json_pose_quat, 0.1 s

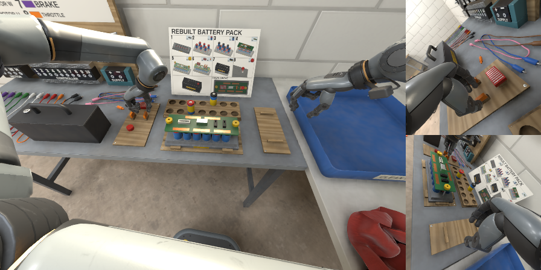R 526 -245 175, 0 0 -100, 63 78 0, 32, tips 16 22 123, 26 71 124, 6 71 124, -13 40 67. L 561 341 66, -1 0 -100, 5 -100 0, 30, tips 17 -24 124, 26 -70 124, 6 -70 125, -13 -40 67. Base. Head 9 52. Camera 125 12 495, 61 10 -78, 16 -99 0
{"right": {"position": [0.526, -0.245, 0.175], "rotation": [0.001, 0.333, 0.943, -0.002], "gripper": 0.032, "thumb": [0.016, 0.022, 0.123], "index": [0.026, 0.071, 0.124], "middle": [0.006, 0.071, 0.124], "ring": [-0.013, 0.040, 0.067]}, "left": {"position": [0.561, 0.341, 0.066], "rotation": [0.002, 1.000, 0.023, -0.005], "gripper": 0.030, "thumb": [0.017, -0.024, 0.124], "index": [0.026, -0.070, 0.124], "middle": [0.006, -0.070, 0.125], "ring": [-0.013, -0.040, 0.067]}, "base": [0.000, 0.000, 0.000], "head": [0.158, 0.901]}

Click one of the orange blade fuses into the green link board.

{"right": {"position": [0.527, -0.245, 0.175], "gripper": 0.033, "thumb": [0.017, 0.022, 0.123], "ring": [-0.013, 0.041, 0.066]}, "left": {"position": [0.562, 0.341, 0.065]}}
